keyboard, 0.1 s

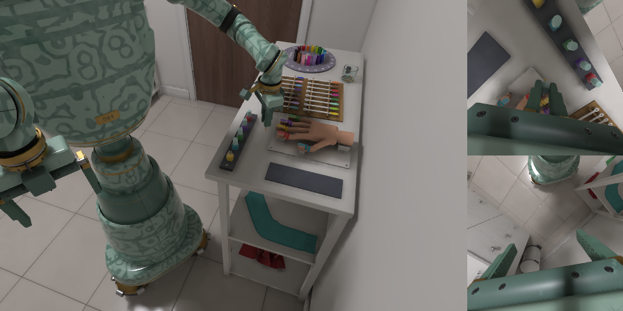R -311 427 292, 0 100 0, 81 0 59, 110. L 103 586 715, 1 100 1, -31 -1 95, 15. Base. Camera 1486, 0 72 69, 100 0 0

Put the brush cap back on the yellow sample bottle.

L> a19 s14 x8
